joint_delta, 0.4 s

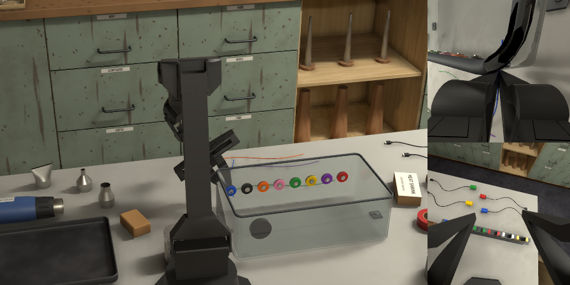R joints -6 -55 146 8 43 158, 297 -476 200, 72 2 -69, 16 -98 15, 66. L joints 9 15 115 33 70 -13, 359 319 42, -31 -47 -83, -1 87 -49, 0. Camera -869 737 861, 84 -26 -48, -30 -95 0

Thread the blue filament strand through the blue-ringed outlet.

L500498504501499499524
